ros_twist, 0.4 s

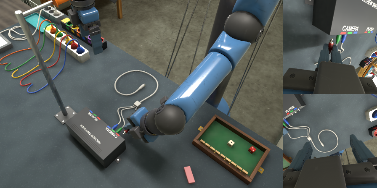R 521 -37 240, 0 0 -100, 0 -100 0, 94. L 521 204 45, 23 -56 -80, 23 -76 60, 9. Camera 685 557 693, -32 -55 -77, -86 51 0

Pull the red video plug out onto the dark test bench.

right_twist: {linear: {x: 0.000, y: 0.000, z: 0.000}, angular: {x: 0.00, y: 0.00, z: 0.00}}
right_gripper: {position: 0.094}
left_twist: {linear: {x: -0.024, y: 0.035, z: -0.009}, angular: {x: 0.48, y: 0.15, z: 0.00}}
left_gripper: {position: 0.000}
